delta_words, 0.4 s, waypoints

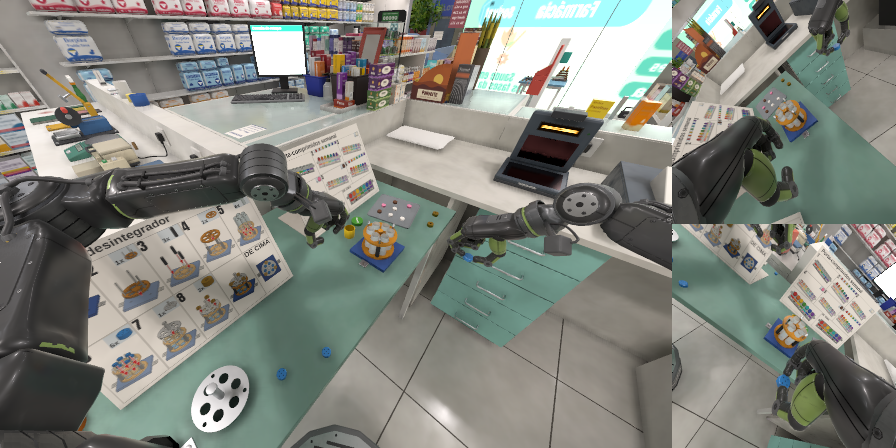R 306 404 343, 0 100 0, -78 0 63, 7, tips 17 31 106, 18 62 107, 6 44 65, -10 42 57, -22 41 52. L -18 351 356, 0 100 0, -72 0 -70, 17, tips 17 -25 107, 17 -69 108, 6 -44 74, -10 -40 66, -22 -39 60. Base. Camera 552, 0 65 76, 100 0 0

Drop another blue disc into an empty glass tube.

R left 112 down 28 away 95 cw 1 close 4t500502498i501496498m500500500r500500500l501499501 L left 1 tipaway 0 open 1t500500500i500500499m500500500r500500500l500500500 B500500500
